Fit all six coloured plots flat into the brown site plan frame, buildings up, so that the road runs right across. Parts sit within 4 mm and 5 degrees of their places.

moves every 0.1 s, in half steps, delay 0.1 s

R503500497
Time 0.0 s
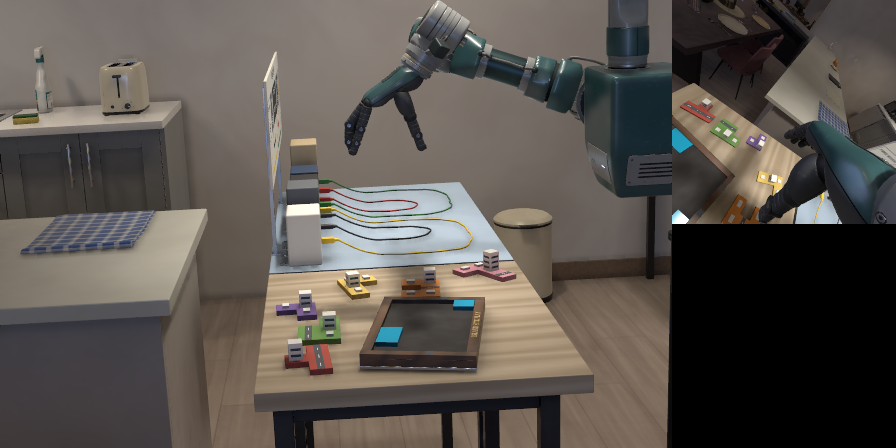C513 R517571710500600500400500499096t515488623i521606624m504606625r487607622l472604602e546537792

hold
Ri501500500r500489501l500498501
R502498499i502500500m501500500r500458494l502476507
Ri502500500m502500500r502437467l506446496
Rm502500500r503449447l507439468
Rr502477457l505461455
Rl501489465
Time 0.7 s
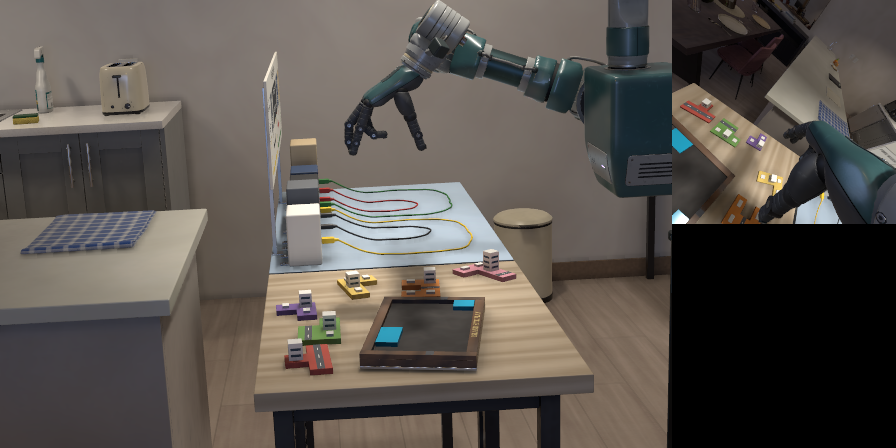C513 R517571710500600500400500499096t515488623i523605624m506606625r489543591l477550598e546537792

Rr500500496l500500486
Rr500500498l500502495
R503496497r500500498l500501497
R503486497r500500498e500488500
R503472497r500500498l501500498e500472500
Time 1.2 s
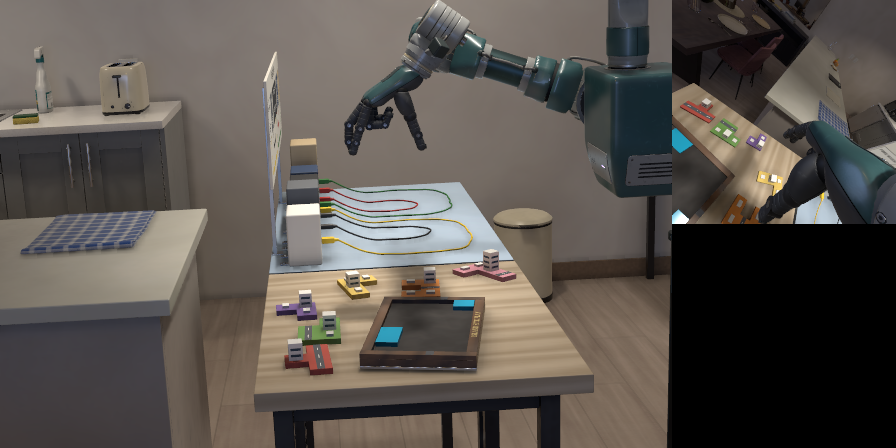C513 R517571710500600500400500499096t515488623i523606624m506606625r490540569l478539561e546536792

R504458498r500500498e500460500
R504446498e500454500
R502446499r500501499e500452500
R501448497r500501499e500452500
R501456497e500456500
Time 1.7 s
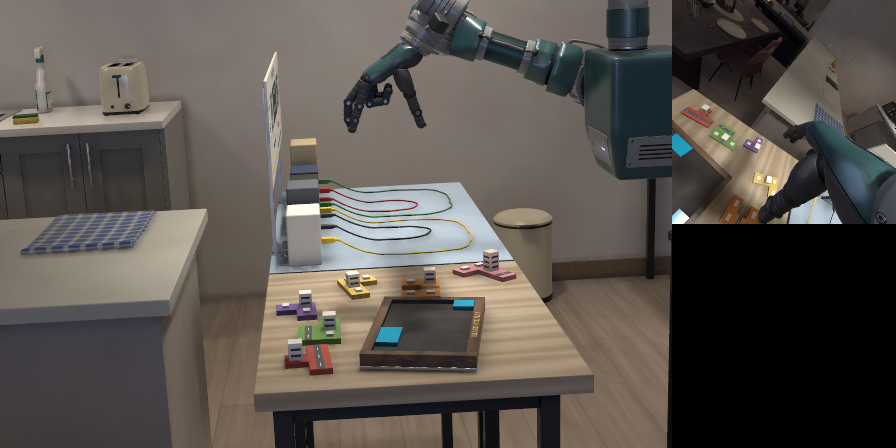C513 R517560710500600500400500499096t515488623i523606624m506606625r490540567l479539560e547526792

R503456497e500458500
R504460498e498462501
R504456498e498458501
R501454497e500456500
R501456497e500458500
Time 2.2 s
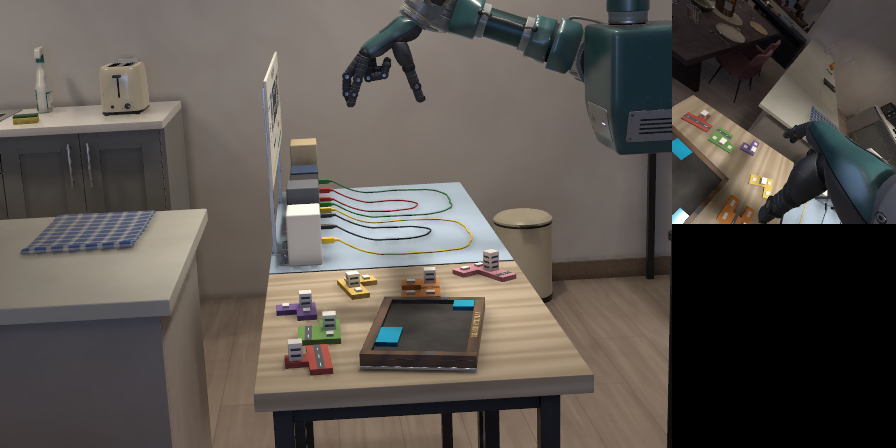C513 R517549710500600500400500499096t515488623i523606624m506606625r490540566l479539560e547515792

R503460497e499462498
R504460498e498462501
R504462498e498460501
R504468498e496464502
R503482497e498478501
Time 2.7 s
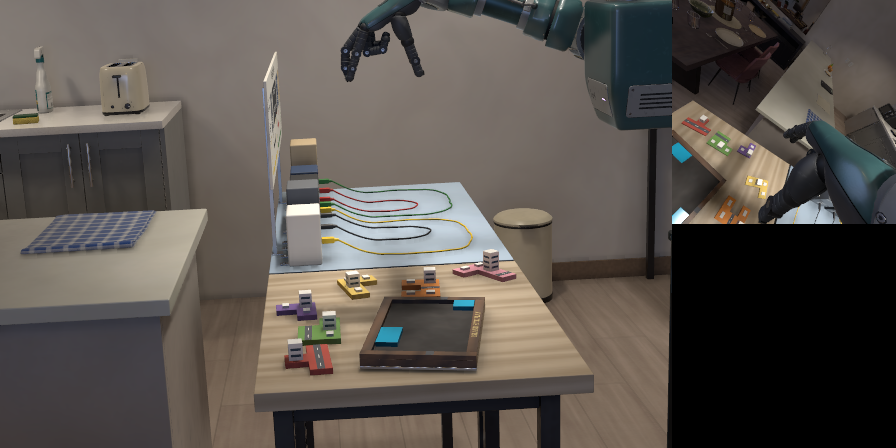C513 R517539710500600500400500499096t515488623i523606624m506606625r490540566l479539560e547505792

hold
hold
hold
hold
hold
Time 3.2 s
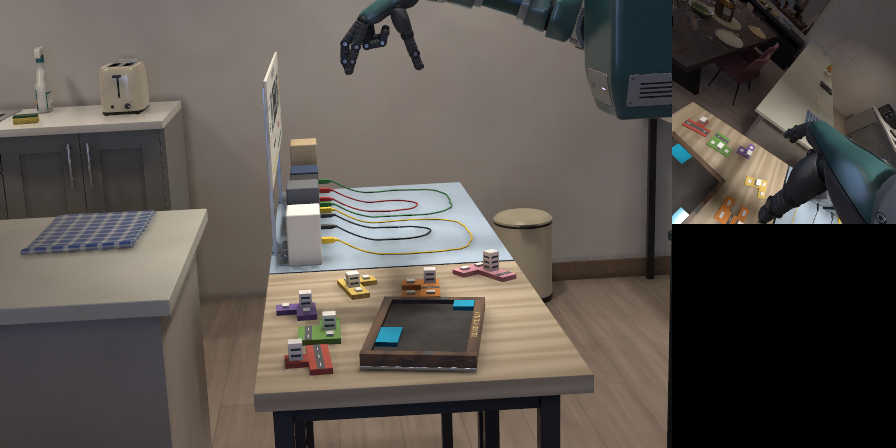C513 R517537710500600500400500499096t515488623i523606624m506606625r490540566l479539560e546502792

B500501500
B500507500
B500518500
B500531500
B500542500
B500551500
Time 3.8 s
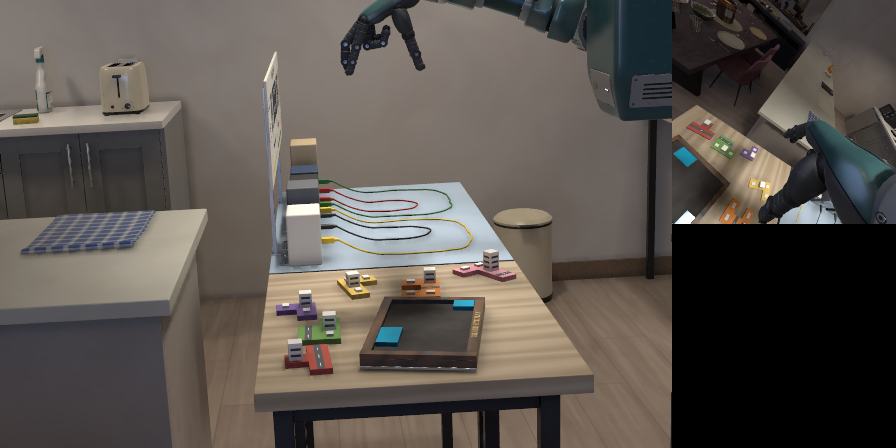C513 R517536702500600500400500499096t515488623i523606624m506606625r490540566l479539560e546502786

B500558499
B500562499
B500562499
B500560499
B500556499
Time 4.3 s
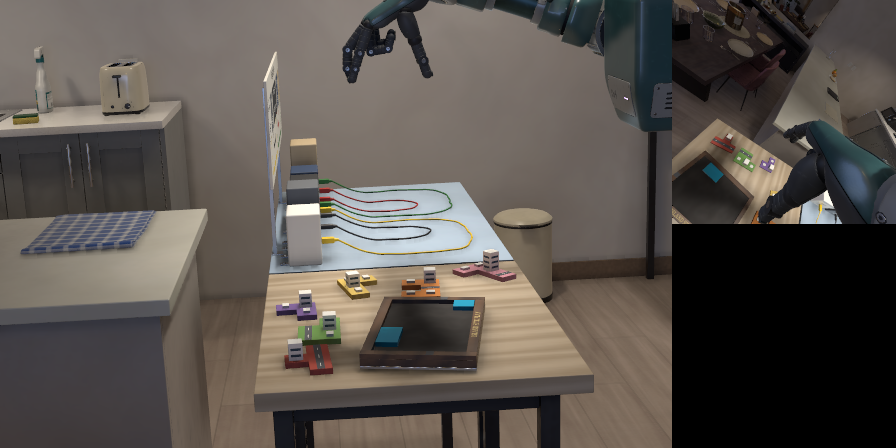C513 R518536669500600500400500499096t515488623i523606624m506606625r490540566l479539560e547502752

B500550500
B500541500
B500530500
B500517499
hold
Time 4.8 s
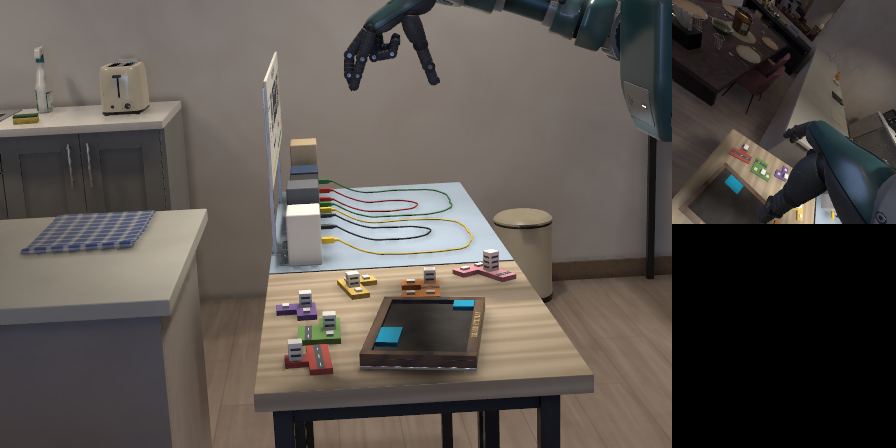C513 R518537649500600501400500499096t515488623i523606624m506606625r490540566l479539560e548502733

hold
hold
hold
hold
hold
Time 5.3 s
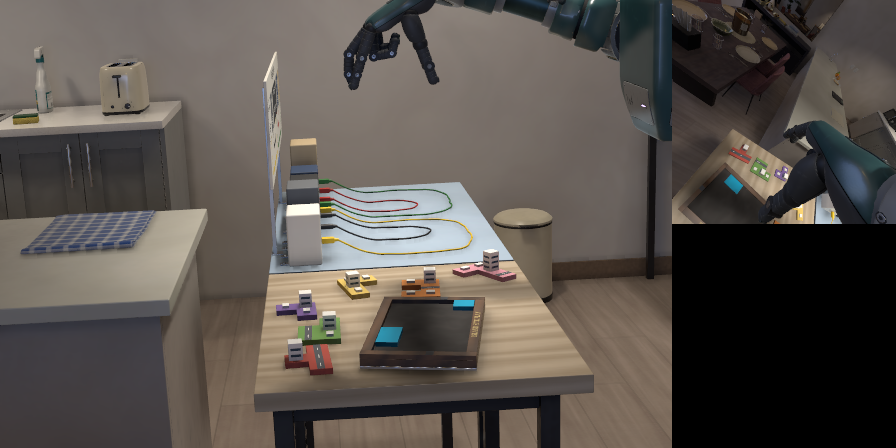C513 R518536651500600500400500499096t515488623i523606624m506606625r490540566l479539560e548502733

hold
hold
hold
R503500497
R504504494497500497500
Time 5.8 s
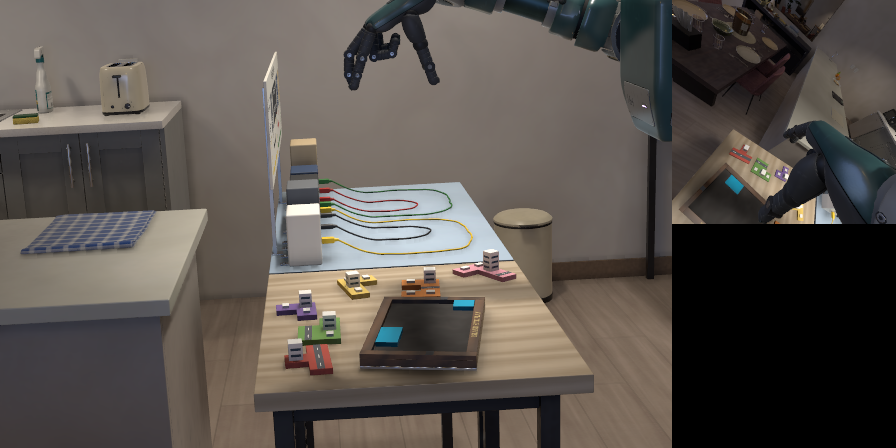C513 R518536651500600500400500499096t515488623i523606624m506606625r490540566l479539560e548502733

R509512490492502490500e498508505
R514522488484506483500e497512510
R522530480477510475500e497518514
R529536475468514468500e496524517
R536538471461518457500e496530521
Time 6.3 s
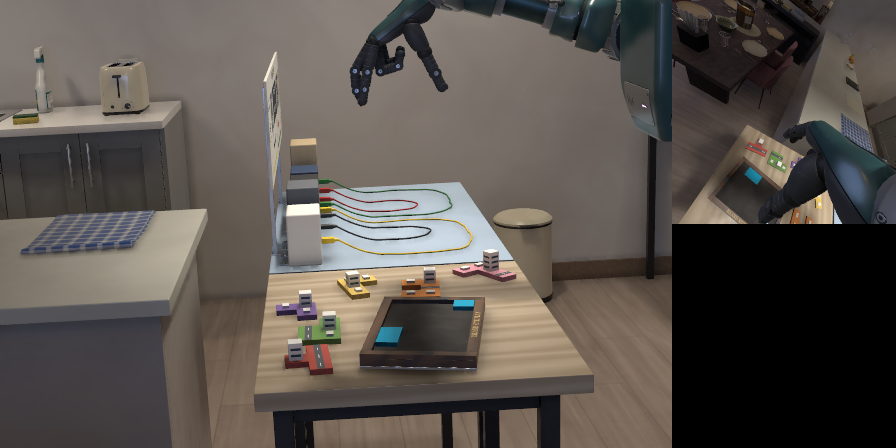C513 R521541647513598487401513503096t515488623i523606624m506606625r490540566l479539560e547504734

R542538466456524449500e496536527
R547534462449532439500e496542527
R548524459447540429500e498546533
R546512458445548419500e500552537
R537498459445556408500e502554538
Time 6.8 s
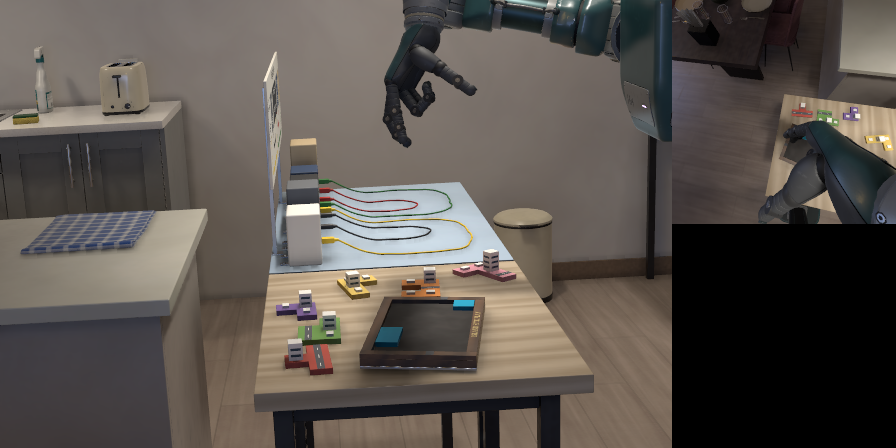C513 R533548637547567442423563511096t515488623i523606624m506606625r490540566l479539560e546512741

R524484462446564399500e506556541
R501474471449570389500e510564546
R478470483451574380500
R451472496456578371500e517560547
R427484512460578363500e523554547
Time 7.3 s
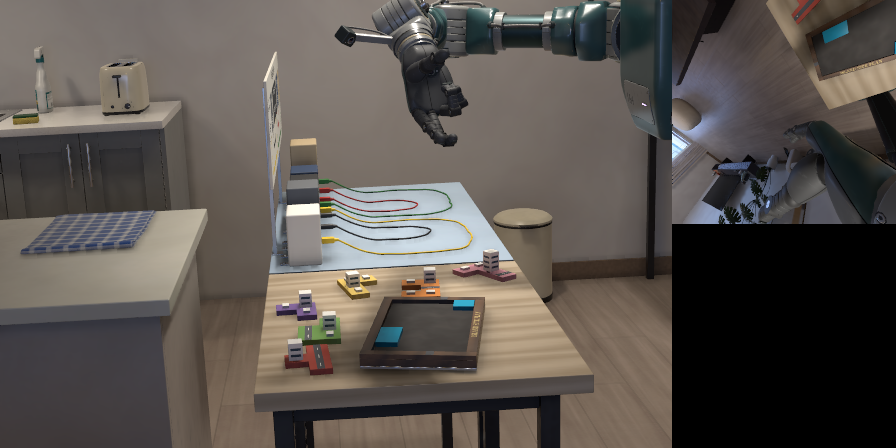C513 R533540628524491403510599493096t515488623i523606624m506606625r490540566l479539560e548527752

R406498529463580360500e524550544
R394524547464578357500e530560546
R388554565466576356500e533564545
R390576579464574359500e534554542
R402600589466572363500e535550540
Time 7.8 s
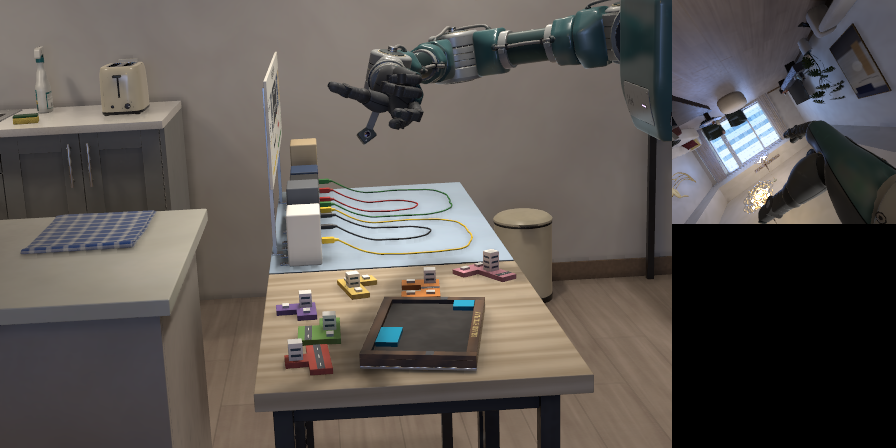C513 R504545640436488424572524435096t515488623i523606624m506606625r490540566l479539560e555540763

R422620594467570366500
R443628599469568375500
R464636597471566385500
R482634594472564395500
R500628586476560404500
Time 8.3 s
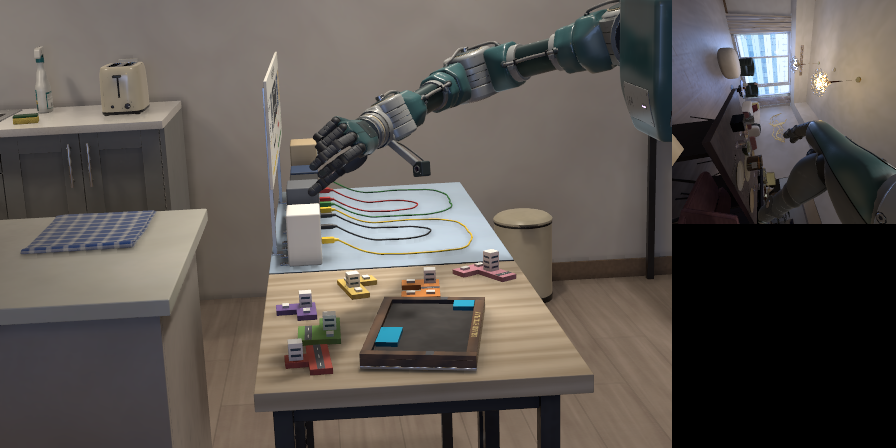C513 R487579666426557463504450414096t515488623i523606624m506606625r490540566l479539560e564550772

R514616578481554415500
R523600568484548429500
R527582556488540442500
R526566543490532454500
R524548531495524465500
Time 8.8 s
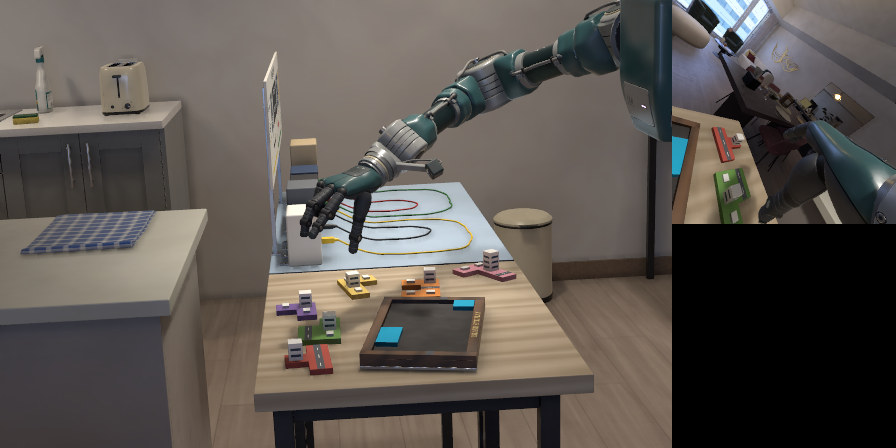C513 R492606684463590475438456435096t515488623i523606624m506606625r490540566l479539560e571556778

R516530519497516477500
hold
hold
R501498497500500500500
hold
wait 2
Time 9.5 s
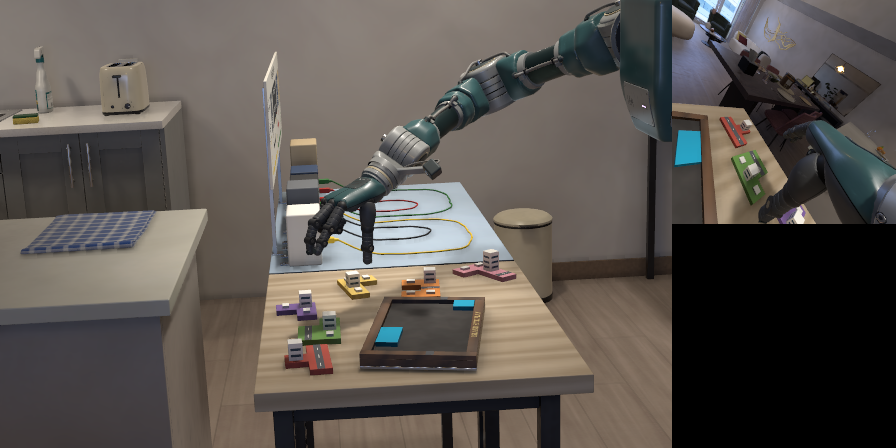C513 R495612688474593476426464442096t515488623i523606624m506606625r490540566l479539560e573557779

hold
R505498496
hold
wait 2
R493502483504514494500t500503501i500494501m500497500
R484506470510528487500t500509501i500488501m500491500
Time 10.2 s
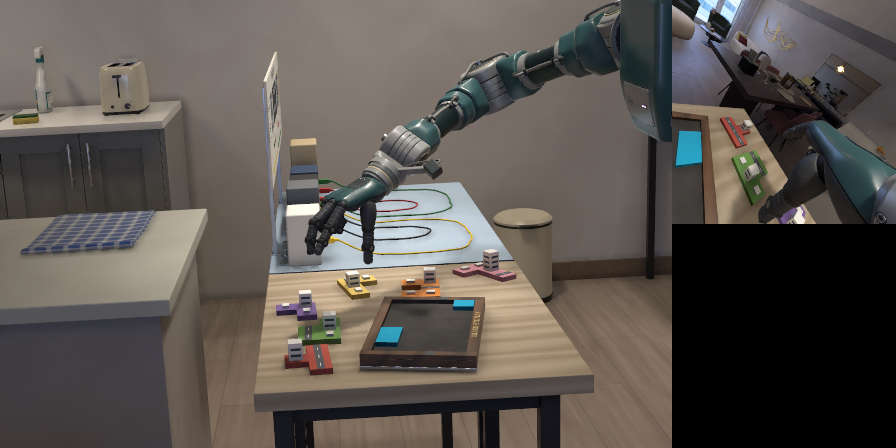C513 R495612688474593476426465443096t515488623i523605624m506606625r490540566l479539560e573557779

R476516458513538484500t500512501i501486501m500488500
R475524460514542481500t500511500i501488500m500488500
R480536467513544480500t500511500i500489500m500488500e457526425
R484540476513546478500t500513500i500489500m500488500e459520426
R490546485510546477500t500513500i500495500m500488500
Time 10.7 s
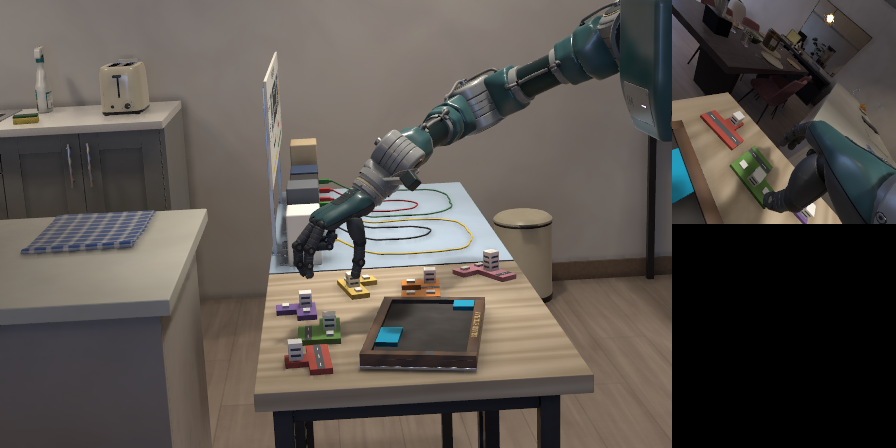C513 R489618680485599493406483469068t515504624i524585626m506589625r490540566l479539560e564564764

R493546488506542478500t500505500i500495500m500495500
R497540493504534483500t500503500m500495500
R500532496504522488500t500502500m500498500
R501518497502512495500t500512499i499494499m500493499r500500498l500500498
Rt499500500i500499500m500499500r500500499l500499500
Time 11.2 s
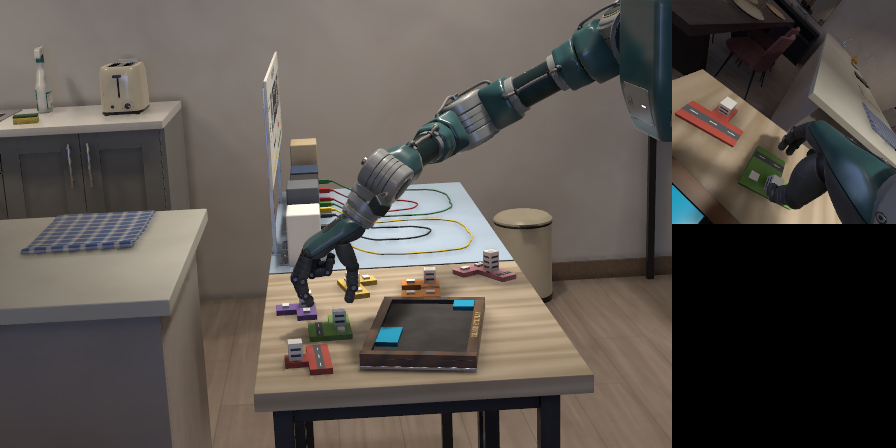C513 R488629679500600499400500498046t515516624i523577625m506578625r490540566l479539559e558570750

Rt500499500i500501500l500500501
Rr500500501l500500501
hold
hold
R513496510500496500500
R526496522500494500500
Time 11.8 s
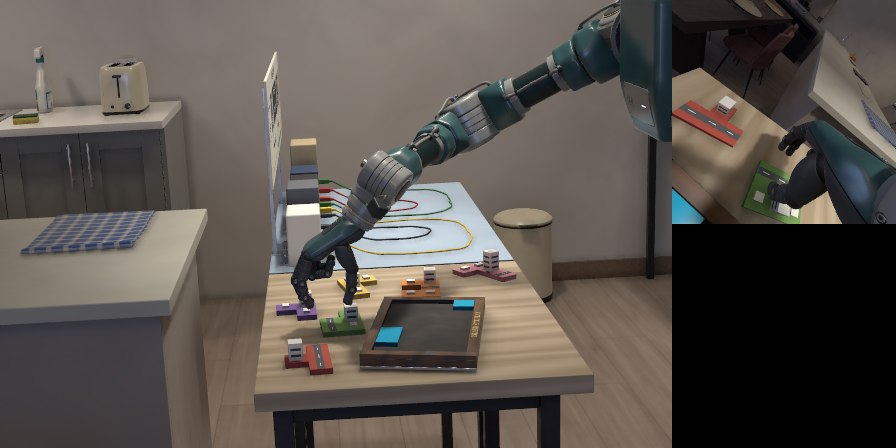C513 R489629679500600499400500497047t515515624i523578625m506578625r490540566l479539560e558570751

R538496536500492500500
R543496541500490500500
R536500535500490500500
R526504522e514490529
R515504509e505492513
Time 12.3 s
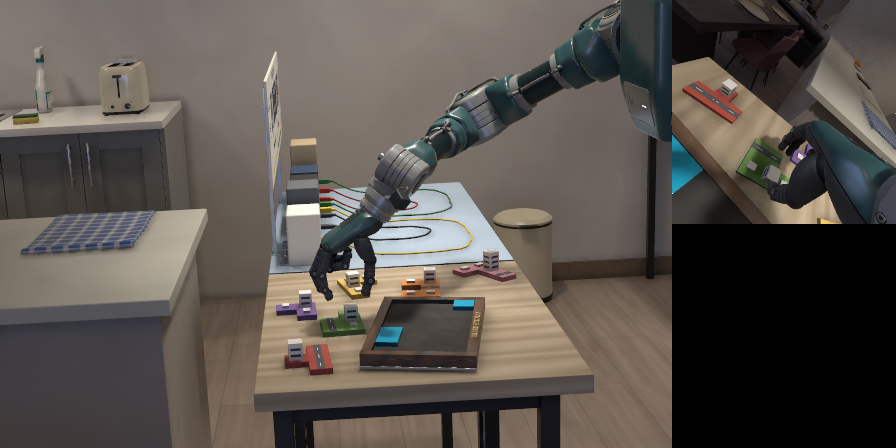C513 R497628688499600499400499491048t515515624i523578625m506578625r490540566l479539560e564569761

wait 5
R501498497
hold
hold
hold
R500510500t500506500i500495500m500495500
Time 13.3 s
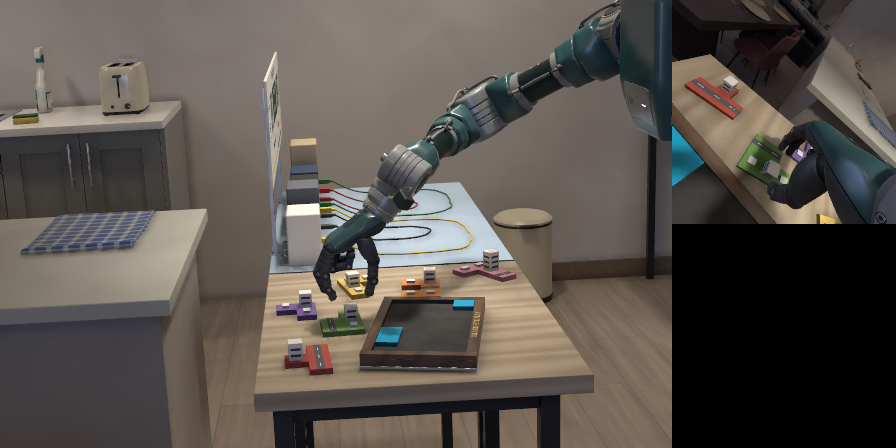C513 R497629688500600499400500490048t515515624i523578625m506578625r490540566l479539560e564568762

R498520501
R498530501499498498500i500495500m500495500
R499530498t500504500i500495500m500495500
R501526497t500504500i500495500m500495500
R503518497i500495500m500495500
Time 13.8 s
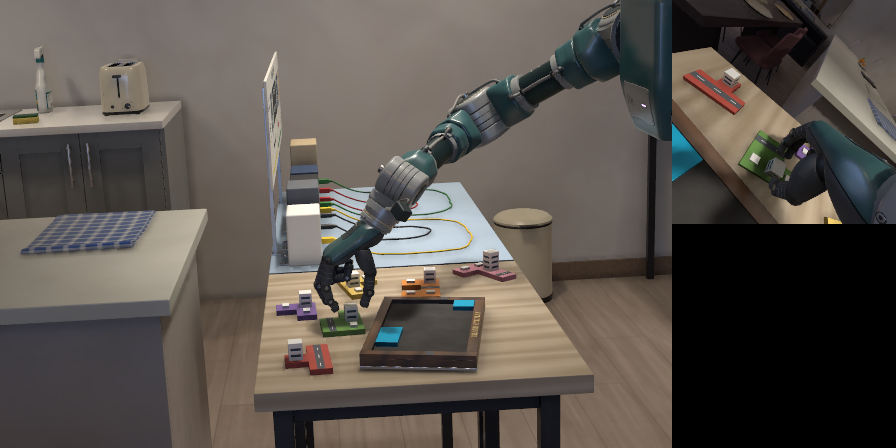C513 R497635689501600499401500490034t515522624i523571625m506571625r490540566l479539560e565570761

R504510498t500504500i500495500m500495500
Rt500504500i500495500m500495500
Rt500504500i500495500m500495500
Rt500504500i500495500m500495500
R501498497t500505500i500495500m500495500
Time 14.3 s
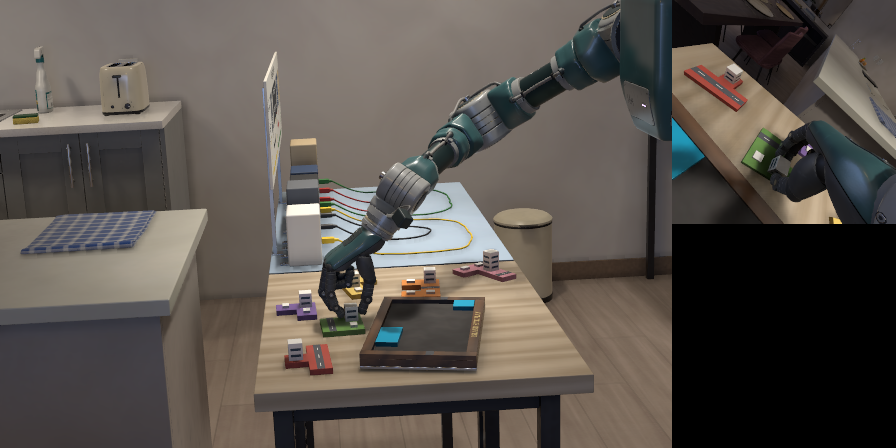C513 R497637689500600499401500490021t515527624i524563626m506563626r490540566l479539560e566571761

Rt500501500i500499500m500499500
Rt500505499i500498499m500498499r500500499
Rt500510497i499496498m500496497r500500497l500500498
Rt501513496i499495498m500495497l501500497
Rr500500497
Ri499494498m500494498r500500497l501501497
Rt501511497r500500497
